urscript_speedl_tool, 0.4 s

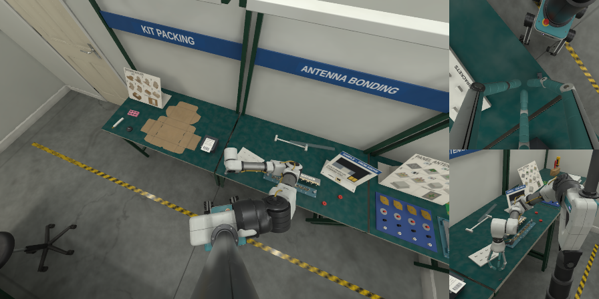R 35 1101 333, 1 100 -1, -100 1 4, 14, tips 0 -14 200, 12 7 200, -11 7 200. Base. Camera 1160, 0 91 41, 100 0 0

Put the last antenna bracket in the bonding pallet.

speedl(in_tool([0.016, 0.046, 0.026, 0.01, 0.00, -0.22]), a=5)
rq_move(234)
set_thumb([0.000, 0.000, 0.000])
set_index([0.000, 0.000, 0.000])
set_middle([0.000, 0.000, 0.000])
set_base([0.000, 0.000, 0.000])
